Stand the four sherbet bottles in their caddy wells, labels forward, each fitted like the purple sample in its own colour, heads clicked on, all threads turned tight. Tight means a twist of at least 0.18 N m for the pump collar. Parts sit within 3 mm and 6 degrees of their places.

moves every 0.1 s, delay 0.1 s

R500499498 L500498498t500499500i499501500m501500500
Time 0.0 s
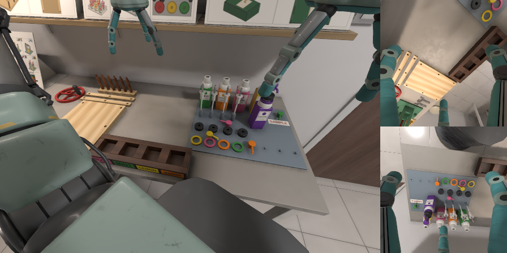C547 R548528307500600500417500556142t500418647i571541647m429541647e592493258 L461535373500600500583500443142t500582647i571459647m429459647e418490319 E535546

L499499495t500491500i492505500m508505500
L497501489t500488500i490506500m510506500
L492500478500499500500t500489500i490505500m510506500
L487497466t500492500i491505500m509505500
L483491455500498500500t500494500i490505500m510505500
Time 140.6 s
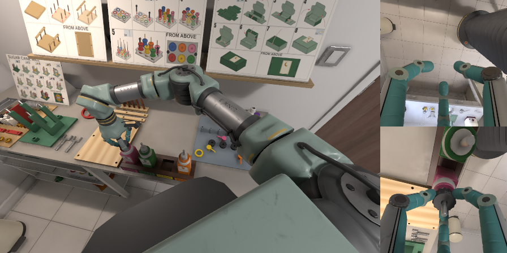C550 R430626333500600500441500419033t500477646i522513646m479513646e500557336 L379525240500600500588500548040t500528646i524486646m476486646e393489175 E475550

R502499499500564500500t500518492i477487488m523486488
R502499499500560500500
R502499499500553500500i477487487
R501499499500541500500t500510496i487492494m513492494
R501499499500526500500t500501500i499499500m502499500
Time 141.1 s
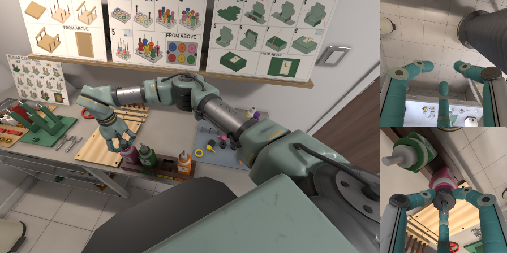C550 R430626333500600500401500486033t500477646i521513646m479513646e501562336 L379525240500600500588500548040t500528646i524486646m476486646e393490175 E475550

R501499499500514500500t500499500i501501500m499501500
R502499499499505500500t500498500i502502500m498501500
R502500499500494500500t500497500i502502500m497501500
R501499500500480500500t500494500i504503500m496502500
R501499500500464500500i503502500m496502500
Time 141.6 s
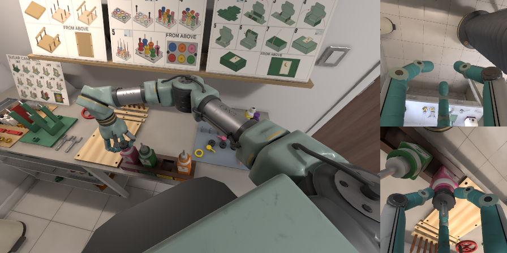C550 R430627332500600500400500499040t500473647i524514646m475514647e500563336 L379525240500600500588500548040t500528646i524486646m476486646e393490175 E475550

R501498500500449501500
R502498499500439501500
R502498499500434500500i501500500
R502498499500432500500
R501499499500432500500
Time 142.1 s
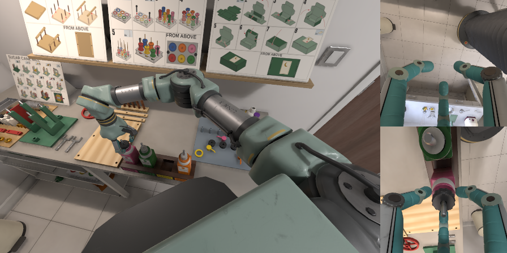C550 R430627333500600500433500426048t500469647i527516646m472516647e500559336 L379525240500600500588500548040t500528646i524486646m476486646e393490175 E475550

R501499500500432501500
R502499500500432501500
R502498500500432501500
R502498499500432500500
R502498499501432500500
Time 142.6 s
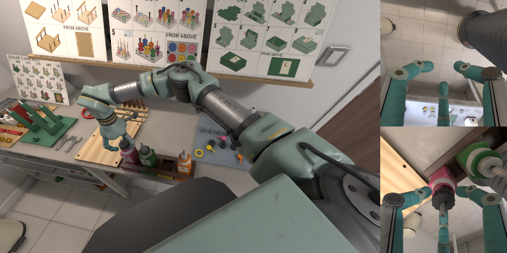C550 R430627333500600499530500405048t500469647i528516646m472516647e500554336 L379525240500600500588500548040t500528646i524486646m476486646e393490175 E475550

R501498499501432500500
R502499499500432501500
R502499499500432500500
R502498500500432500500
R501498500500432500500
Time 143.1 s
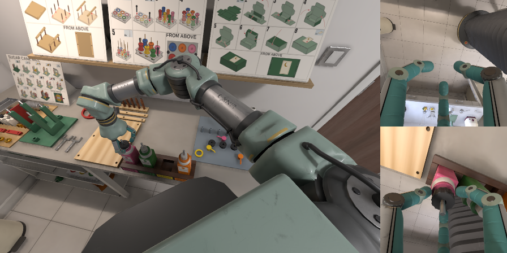C550 R430627333500600500597500478048t500469647i528516646m472516647e498549336 L379525240500600500588500548040t500528646i524486646m476486646e393490175 E475550

R501499499500432501500
R501499499500432501500
R502499499500436501500
R502498499500445500500
R502498499500459500500t500505500i496498500m505497500
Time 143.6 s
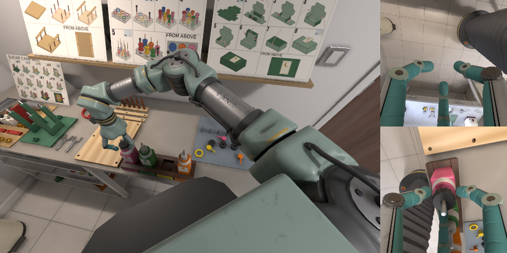C550 R430627333500600500565500576048t500469647i528516646m472516647e498546335 L379525240500600500588500548040t500528646i524486646m476486646e393490175 E475550

R501498499500474500500
R502499500500486500500t500505500i496498500m505497500
Rt500505500i496498500m505497500
R502499500500498500500t500505500i496498500m505497500
Rt500500499i501500500m502499500
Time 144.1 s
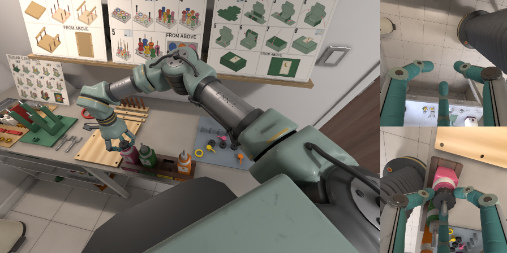C550 R430627333500600499544500590036t500475647i524514647m478513647e497545335 L379525240500600500588500548040t500528646i524486646m476486646e393490175 E475550

Rt500509496i489493495m512493494
Rt500520491i477486487m524486486
Rt500527486i468482479m532482478
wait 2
R501498499501503501500
R501498499500514500500t500525487
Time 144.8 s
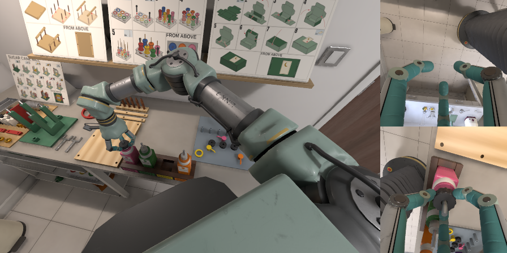C550 R430627333500600499544500590032t500477646i522513646m480512646e497545335 L379525240500600500588500548040t500528646i524486646m476486646e393490175 E475550

R502498499500528500500e499506500
R502498500500544500500
R502498500500557500500
R502498499500564500500
R502498499500567500500
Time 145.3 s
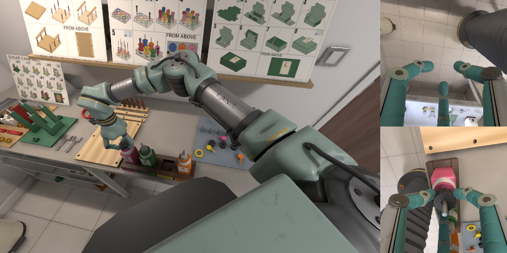C550 R430627333500600499586500552032t500477646i522513646m480512646e498548335 L379526240500600500588500548040t500528646i524486646m476486646e393490175 E475550

R502498499500568500500
R502498499500568500500
R502498499500568500500
R502498499500568500500e499513500
R502498499500569500500
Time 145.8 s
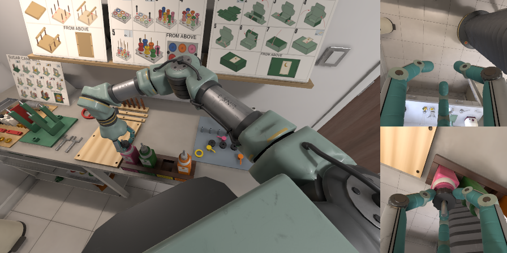C550 R430627333500600499593500462032t500477646i522513646m480512646e499550336 L379526240500600500588500548040t500528646i524486646m476486646e393490175 E475550

R502498499500569500500i469482480m530481479
R502498499500568499500
R501498499500568499500
R501498499500568500500
R501498499500568500500
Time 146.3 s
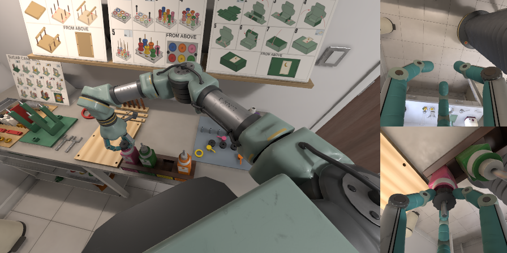C550 R430627333500600500514500401032t500477646i522513646m480512646e500555336 L379525240500600500588500548040t500528646i524486646m476486646e393490175 E475550

R502498499500568500500
R502498499500568500500
R502498499500568500500
R502498499499567500500
R502498499499560500500
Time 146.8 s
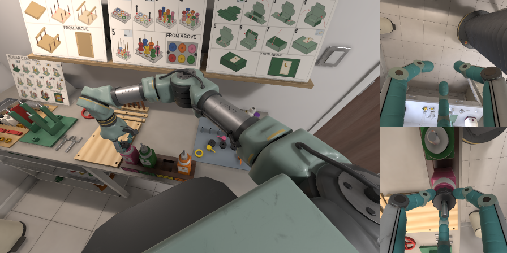C550 R430627333500600500422500438032t500477646i522513646m480512646e500559336 L379525240500600500588500548040t500528646i524486646m476486646e393490175 E475550

R502498499500549500500t500520490i474485485m525484484
R502498499500534500500t500508497i489494496m510493496
R501498499500520500500t500499500i501500500m499500500
Rt500498500i502501500m499501500
R501498499500500500500t500497500i502501500m498501500
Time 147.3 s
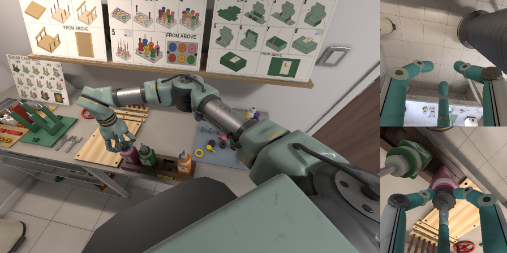C550 R430627333500600500400500501034t500475646i523513646m479513647e501563336 L379526240500600500588500548040t500528646i524486646m476486646e393490175 E475550

R502499499500487500500t500497500i503502500m497502500
R502499500500473500500t500496500i504502500m495503500
R502499500500456500500t500496500i502501500m495503499
R502498500500443500500i501501500
R501498499500436501500m499500500
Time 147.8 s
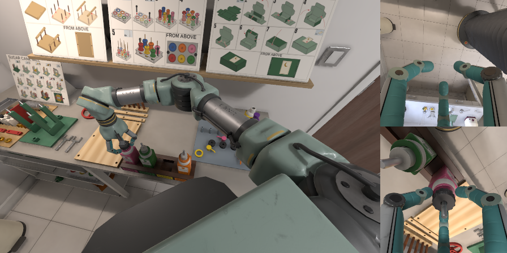C550 R430627333500600500403500476045t500470646i527515646m473516647e500561336 L379526240500600500588500548040t500528646i524486646m476486646e393490175 E475550

R501498499500433501500
R502499499500432500500
R502499499500432500500
R502498499500432500500
R501498499500432501500
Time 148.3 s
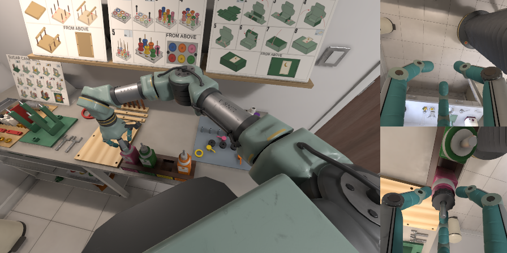C550 R430627333500600500479500402047t500469646i527516646m472516646e499555336 L379526240500600500588500548040t500528646i524486646m476486646e393490175 E475550

R501498499500432501500
R502499499500432500500
R502499500501432500500
R502498500501432500500
R502499500500432501500
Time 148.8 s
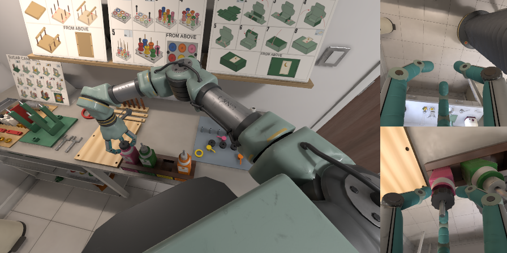C550 R430627333500600500573500432047t500469646i527516646m472516646e498550335 L379526240500600500588500548040t500528646i524486646m476486646e393490175 E475550

R501498499500432501500
R502499499500432500500e497498498
R502498499500432500500
R502499500500432500500
R501498500500433501500
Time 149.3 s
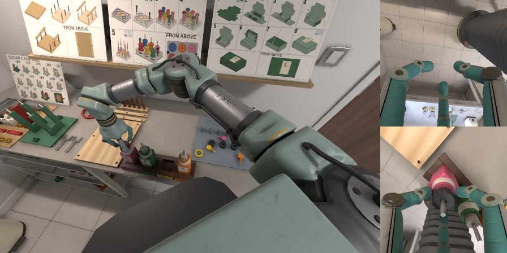C550 R430627333500600500596500529047t500469646i527516646m472516646e498548335 L379526240500600500588500548040t500528646i524486646m476486646e393490175 E475550

R501498499500441501500
R501498499500451500500t500502500i498499500m503498500
R502499499500466500500t500504500i496498500m504498500
R502499499500479500500m504498500
Rt500504500i497498500m504498500
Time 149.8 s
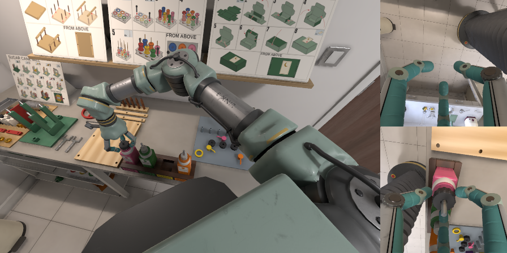C550 R430627333500600500551500586043t500471646i526515646m474515646e497546335 L379526240500600500588500548040t500528646i524486646m476486646e393490175 E475550

Rt500504500i497498500m504498500
Ri499499500m504497500
Rt500499500i501500500m504497500
Rt500508497i489493495m510494495
R501499500500501500500t500516493i479487489m520489489
R501499500500512500500t500519492i476486488m522487487
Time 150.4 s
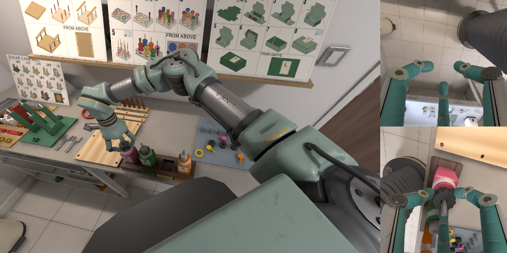C550 R430627333500600499544500590034t500475646i523513646m480512646e497546335 L379526240500600500588500548040t500528646i524486646m476486646e393490175 E475550

R501498499500526500500i477487488
R502498499500543500500
R502498499500554500500
R502498499500561500500
R502498500501564500500
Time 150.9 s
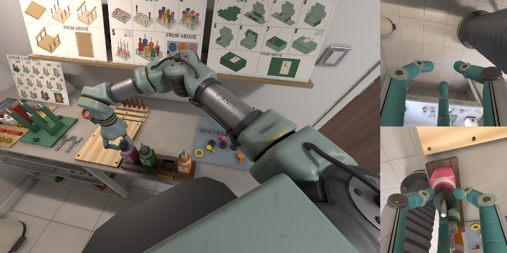C550 R430627333500600499584500555033t500475646i522512646m480512646e498547335 L379526240500600500588500548040t500528646i524486646m476486646e393490175 E475550

R502498500500565500500
R502498500500565500500
R502499499500565500500e500510501
R502499499500564500500
R502499499500564500500t500520490i475486486m524486485
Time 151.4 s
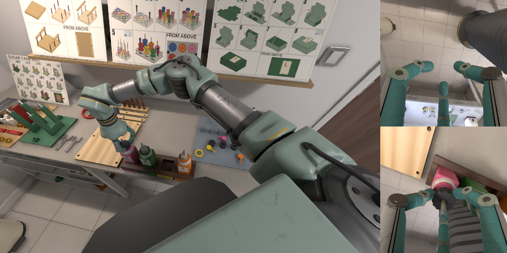C550 R430627333499600500592500460033t500475646i522512646m480512646e499549336 L379525240500600500588500548040t500528646i524486646m476486646e393489175 E475550

R502498500500564499500t500520491m523486486
R501499499500565499500t500518492i478488488m521487488
R501499499500564500500
R502499499500559500500
R502498499500552500500
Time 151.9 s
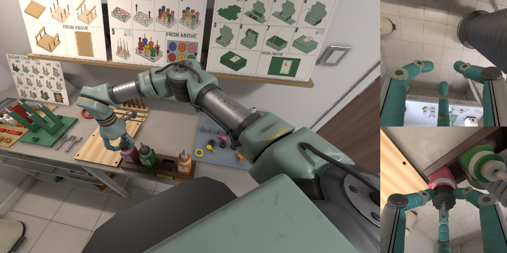C550 R430627333500600500510500401033t500476646i522513646m480512646e499553336 L379525240500600500588500548040t500528646i524486646m476486646e393489175 E475550

R502498499500542500500e500510499
R502498499500534500500
R502498499500528500500
R502498499500526500500
R502498499500525500500
